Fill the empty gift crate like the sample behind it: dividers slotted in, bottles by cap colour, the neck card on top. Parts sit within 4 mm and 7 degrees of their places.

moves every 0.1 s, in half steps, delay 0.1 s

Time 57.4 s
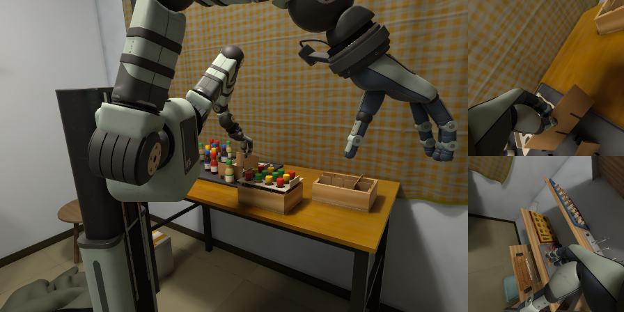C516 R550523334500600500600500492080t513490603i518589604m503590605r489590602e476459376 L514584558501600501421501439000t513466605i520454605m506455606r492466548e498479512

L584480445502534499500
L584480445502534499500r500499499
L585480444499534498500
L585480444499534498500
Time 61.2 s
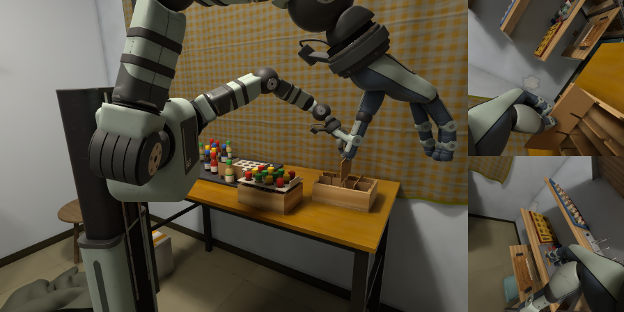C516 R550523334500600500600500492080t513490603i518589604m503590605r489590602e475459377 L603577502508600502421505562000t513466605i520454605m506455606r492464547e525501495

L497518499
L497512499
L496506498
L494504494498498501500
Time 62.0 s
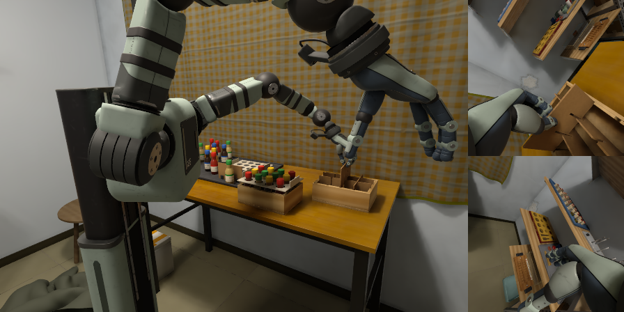C516 R550523334500600500600500492080t513490603i518589604m503590605r489590602e475459377 L603582502506600499421505561000t513466605i520454605m506455606r492464547e526506497

L499510503
L500504500
L497502499
hold
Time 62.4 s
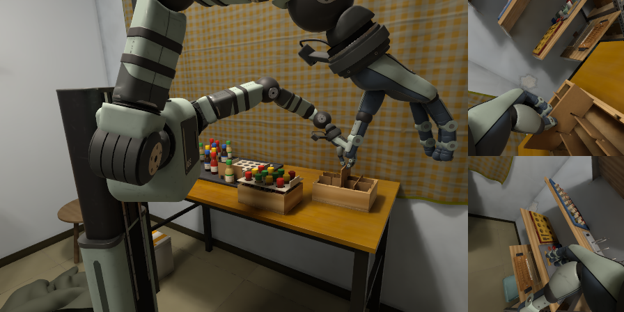C516 R550523334500600500600500492080t513490603i518589604m503590605r489590602e475459377 L603584503505600498421505561000t513466605i520454605m506455606r492464547e526509499

hold
hold
L496510498
L496526498
L497536499
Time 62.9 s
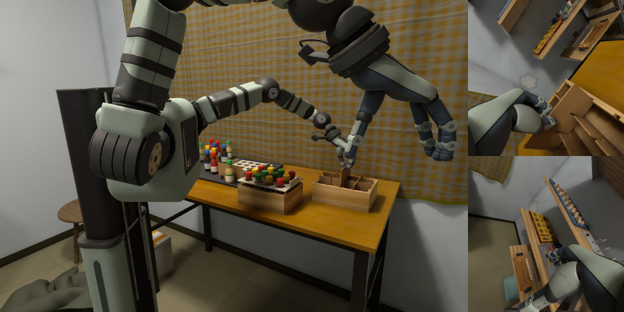C516 R550523334500600500600500492080t513490603i518589604m503590605r489590602e475459377 L603586503505600498421505561000t513466605i520454605m506455606r492464547e527511499

L498538501
L497534499
L497524499500500500500
L496518498
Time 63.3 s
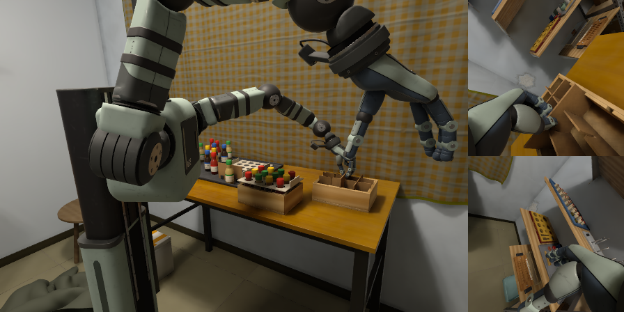C516 R550523334500600500600500492080t513490603i518589604m503590605r489590602e475459377 L603594503505600498421505561000t513466605i520454605m506455606r492464547e528516500

L496516498t501493498i499503499m499504498
L497508499t500498499i500501499m500502499
L497502499t500501500i500499500m500499500
hold
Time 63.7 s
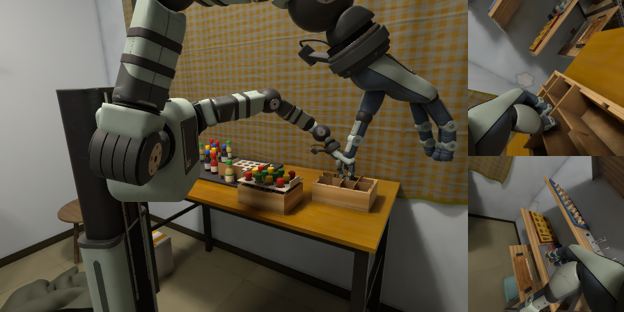C516 R550523334500600500600500492080t513490603i518589604m503590605r489590602e475459377 L603597503505600497421505561000t513466605i520453605m506454606r492464547e528518500

Lt500501500i500499500m500499500
Li500499500m500499500
Lt500503500i500497500m500497500
Lt500506500i500494500m500494500r500501502
Li500495500m500495500r500501504
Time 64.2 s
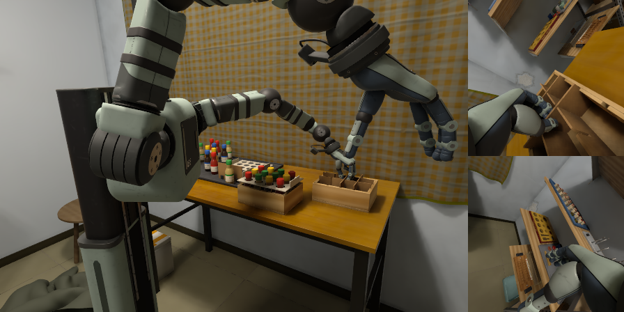C516 R550523334500600500600500492080t513490603i518589604m503590605r489590602e475459377 L603597503504600497421505561008t513470605i520450605m506450606r492465548e528518500

Li500498500r500501505
L496496498m500500499r500501505
L496482498r500501504
L496466500r500500503
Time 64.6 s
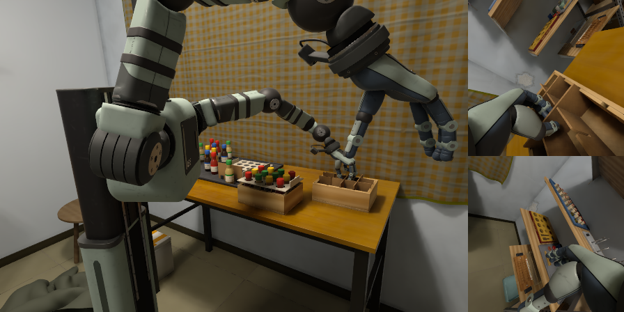C516 R550523334500600500600500492080t513490603i518589604m503590605r489590602e475459377 L603596503504600497421505561013t513473605i520447605m506448605r492466554e528517500

L482456506500494500500
L464458514500488500500
L437468527501478502500
L415482540499468503500e481426479
